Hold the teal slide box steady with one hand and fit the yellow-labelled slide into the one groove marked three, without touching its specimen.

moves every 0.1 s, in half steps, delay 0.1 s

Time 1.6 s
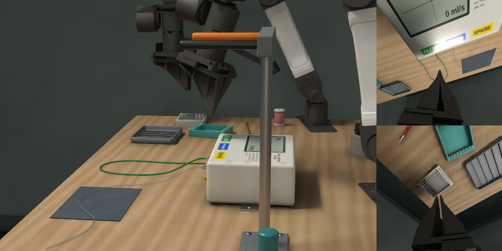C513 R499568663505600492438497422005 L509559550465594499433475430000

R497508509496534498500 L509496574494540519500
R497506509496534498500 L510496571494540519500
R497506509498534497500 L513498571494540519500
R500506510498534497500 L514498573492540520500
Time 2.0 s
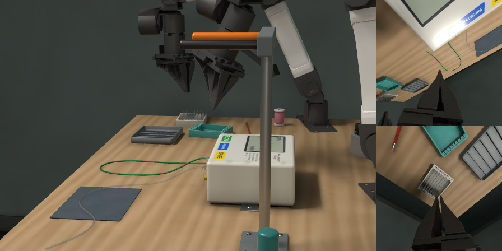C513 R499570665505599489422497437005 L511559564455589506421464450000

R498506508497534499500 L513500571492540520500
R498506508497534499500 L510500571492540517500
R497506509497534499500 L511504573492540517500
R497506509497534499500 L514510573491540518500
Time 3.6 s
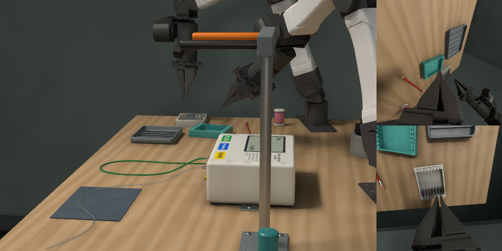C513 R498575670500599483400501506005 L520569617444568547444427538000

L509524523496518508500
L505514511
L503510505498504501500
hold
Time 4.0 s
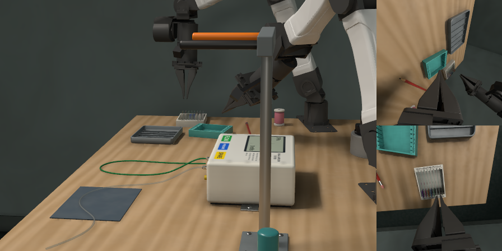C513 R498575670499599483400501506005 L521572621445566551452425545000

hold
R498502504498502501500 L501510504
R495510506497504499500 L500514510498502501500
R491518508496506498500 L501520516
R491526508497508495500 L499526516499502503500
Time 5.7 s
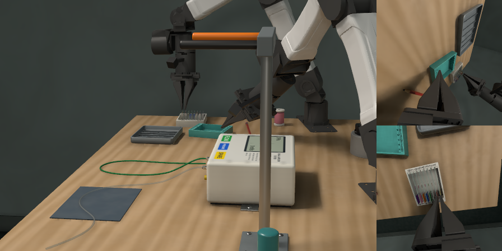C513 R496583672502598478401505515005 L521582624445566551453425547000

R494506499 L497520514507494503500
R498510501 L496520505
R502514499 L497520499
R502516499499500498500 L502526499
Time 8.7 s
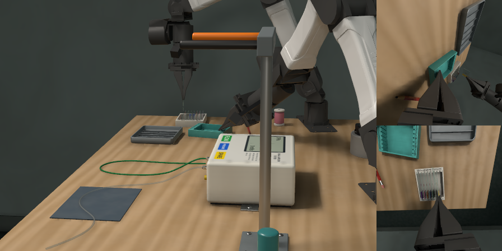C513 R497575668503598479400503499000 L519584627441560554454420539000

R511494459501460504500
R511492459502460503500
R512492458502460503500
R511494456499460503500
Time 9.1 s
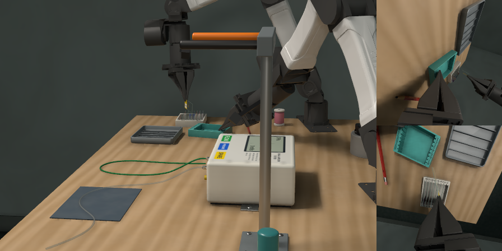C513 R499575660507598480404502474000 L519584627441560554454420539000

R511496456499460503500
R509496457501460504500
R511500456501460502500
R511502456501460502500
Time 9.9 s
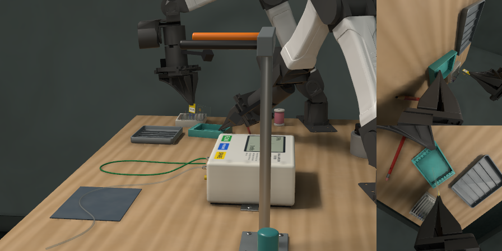C513 R503574644512598485429498429000 L519584627441560554454420539000

R511504459500460500500
R508504458500462500500
R508506466501468502500
R506506477501478502500
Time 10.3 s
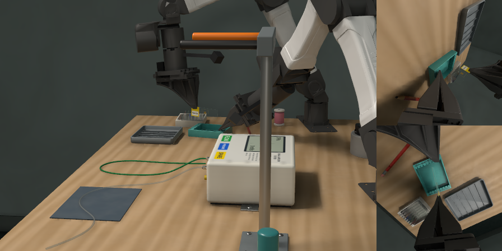C513 R505575636515598488449497414000 L519584627441560554454420539000

R504504488500488500500
hold
R499502498
hold
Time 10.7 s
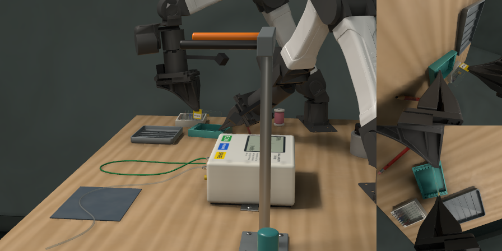C513 R506575633515598490458497409000 L519584627441560554454420539000

hold
R500504500 L505512487
R503508501502496499500 L504490488492500496500
R507512500 L508488483492500496500
R508516502503496498500 L510488483
R506516501 L508490487
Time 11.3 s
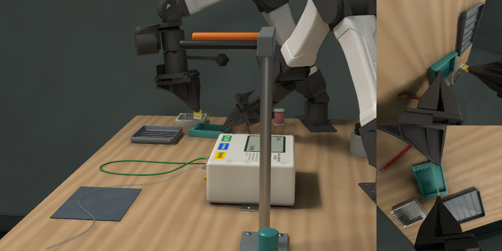C513 R506576633515598490459497409000 L519584626442563552454422542000

R503514501503496498500 L506496491
R502514499 L504510495
R502514499 L504524495500500500500
R503512501502498499500 L505526497
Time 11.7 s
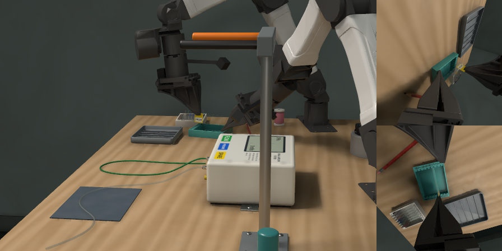C513 R507578633516598492460499408000 L521584624442563551453423543000

R503512501 L504530495496500498500
R503510501502498499500 L507532493
L509536492
hold
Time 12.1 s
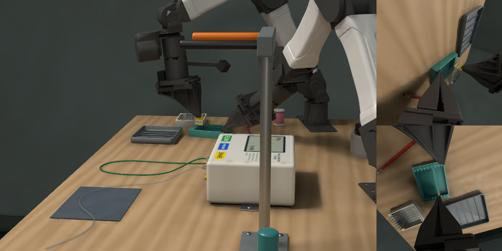C513 R507580633516598493461500408000 L521584624441561553454421540000

hold
hold
R501508504
R501510509502500499500
R502512503
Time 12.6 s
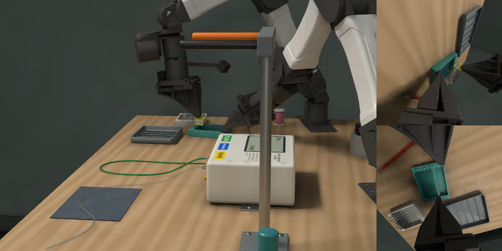C513 R507580634516598493460500408000 L520584625441560553454420540000

R503512501
R499508498
R498504497500500500500
R497504495
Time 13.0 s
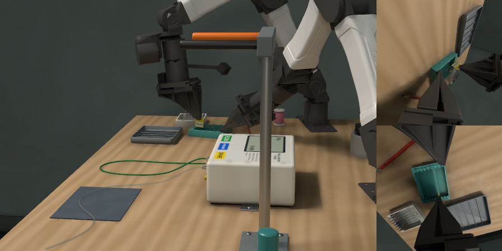C513 R507581633517598493461500408000 L520584625441560553454420540000

R497502495
R499500496
R502500496
R503502501499502498500
R504506502499504496500
R503508501498502494500
R502512499495502493500
R502512499495502493500
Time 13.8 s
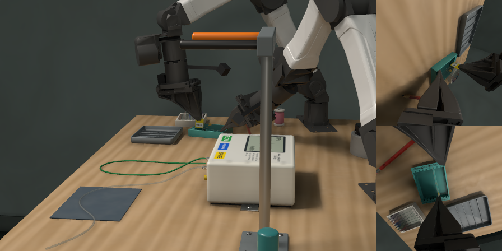C513 R507581634518598493460500408000 L520584625441560553454420540000

hold
hold
R503506501501502497500
R502502503502504499500
R502504503
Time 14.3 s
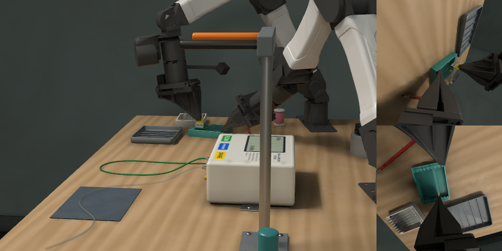C513 R507581634518598491460499409000 L520584625441560553454420540000

R503506501499502496500
R502506499
R500508500
R500504500499500498500
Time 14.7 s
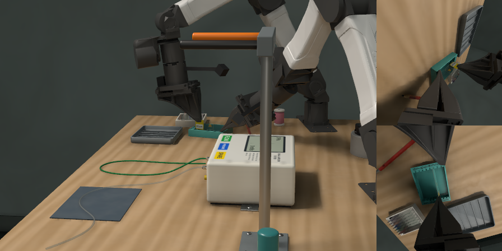C513 R507582634520598491459500409000 L520584625441560553455420540000

hold
R500502500
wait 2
R500506500
R499510498498500497500
R502514499
R504518499498500497500
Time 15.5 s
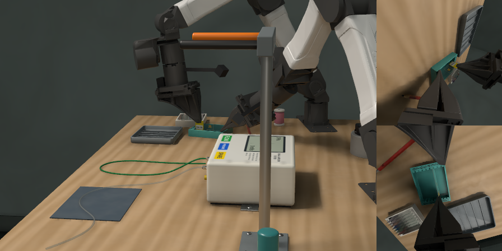C513 R507583634520598491459500409000 L520584625441560553455420540000

R504516499
R504516499
hold
hold
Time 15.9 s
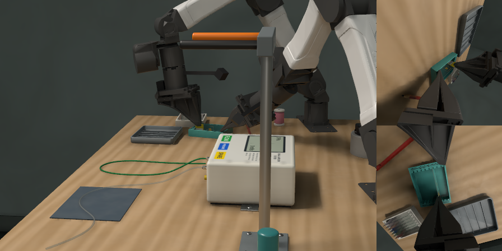C513 R507585634520598491459500409000 L520584625441560553455420540000

hold
R504512499499500496514
hold
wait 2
R502504499
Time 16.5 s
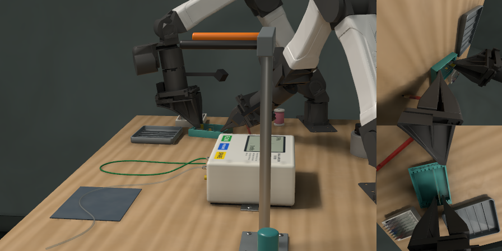C513 R507586634521597491459500409014 L520584625441560553455420540000

R502502499
R499492503
R497478502
R496472501
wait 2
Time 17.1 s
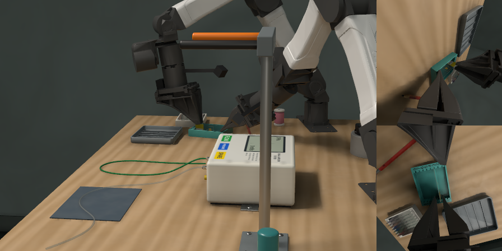C513 R507582634522597491459501409014 L520584625441560553455420540000

hold
R489480502498502504500 L509522489
R482462505496502508500 L509508489
R472442509496500512500 L509500489
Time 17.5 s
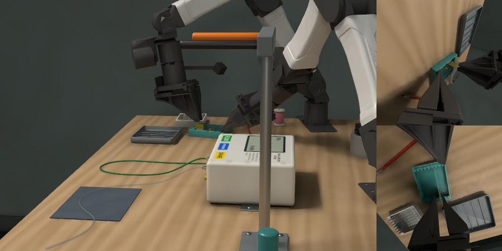C513 R506581635521597491459500409014 L520584625441561553454420540000

R472434512496500515500 L510492490
R475440510496500512500 L512474492
R481452508497500509500 L516454491
R489470505 L530436487
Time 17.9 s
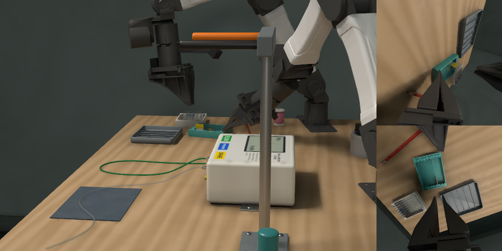C513 R501571636514598489459495409014 L522582622442565550453424544000

R494484502498500504500 L544432482
L545442481
R498492501 L535460481
L519482485
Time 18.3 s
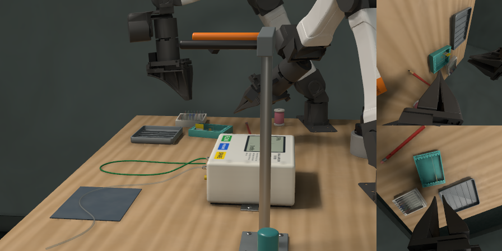C513 R500569637513598488459494409014 L529571620443564552453423543000

L508494490
L504498495
hold
hold
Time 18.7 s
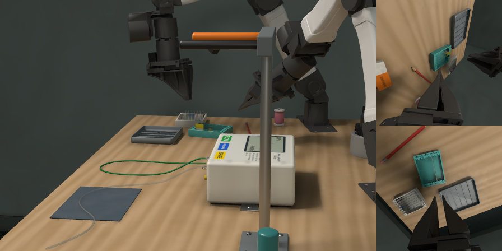C513 R500569637513598488459494409014 L530570619443564551453423544000

hold
hold
hold
hold
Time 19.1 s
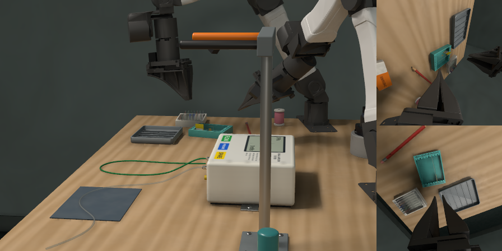C513 R500569637513598488459494409014 L530570619443564551453423544000

hold
hold
hold
hold
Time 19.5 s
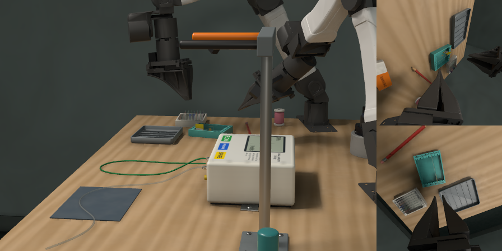C513 R500569637513598488459494409014 L530570619443564551453423544000

done
